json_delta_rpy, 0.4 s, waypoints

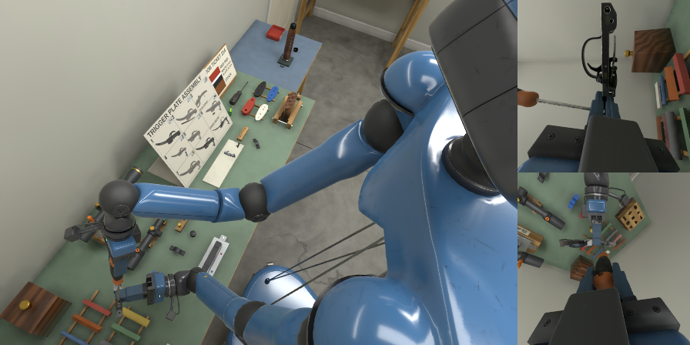R 539 195 357, 3 38 -93, -81 55 20, 33. L 553 245 171, 75 62 22, 2 32 -95, 7. Base. Camera 219 300 1150, 12 -54 -84, -92 -38 12

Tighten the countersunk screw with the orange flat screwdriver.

{"right": {"position": {"x": 1.3, "y": -2.5, "z": 4.6}, "rotation": {"roll": -0.7, "pitch": -4.4, "yaw": 13.1}, "grip": 0.25}, "left": {"position": {"x": -1.1, "y": -0.3, "z": -0.1}, "rotation": {"roll": 0.0, "pitch": 0.7, "yaw": -2.1}, "grip": 0.00}, "base": {"forward": 0.0, "left": 0.2, "turn_left": 0.0}}
